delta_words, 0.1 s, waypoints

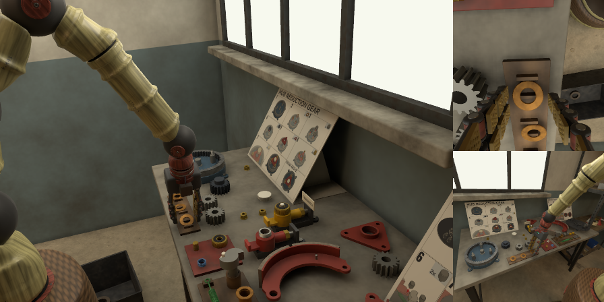R -167 596 949, -9 95 30, -95 0 -30, 53. Camera 1432, -3 39 92, 100 8 0

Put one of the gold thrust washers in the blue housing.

R right 0 close 19
